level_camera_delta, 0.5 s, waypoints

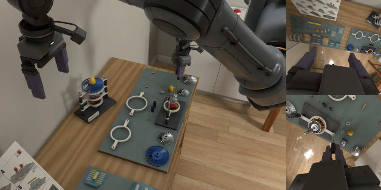R 204 815 1048, 0 100 0, -37 -1 93, 15. L -210 417 499, 0 100 0, 32 0 95, 94. Base. Camera 1042, 2 68 73, 100 -3 0

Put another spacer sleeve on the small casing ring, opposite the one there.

R501549500500500500485 L500500500
